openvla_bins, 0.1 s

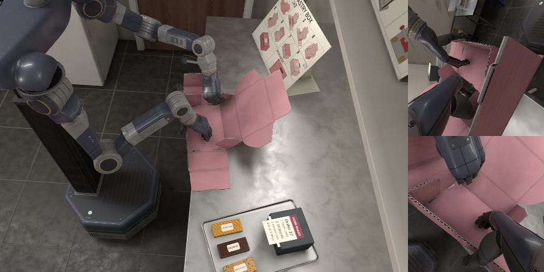R -45 -14 1331, -31 50 81, 94 0 35, 79, tips 16 -1 125, 21 96 125, 4 91 125, -13 98 122, -28 97 106. L 54 -151 1403, 45 40 80, 22 -92 33, 0, tips 15 -38 124, 21 -55 125, 4 -49 124, -13 -48 122, -28 -50 110. Base. Camera 1130, 2 -55 -83

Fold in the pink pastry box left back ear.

128 128 128 128 128 128 235 128 128 128 128 128 128 128 129 128 128 128 128 128 128 128 126 126 128 128 122 120 0 128 128 128 128 128 128 128 128 128 128 128 128 128 128 128 128 128 128
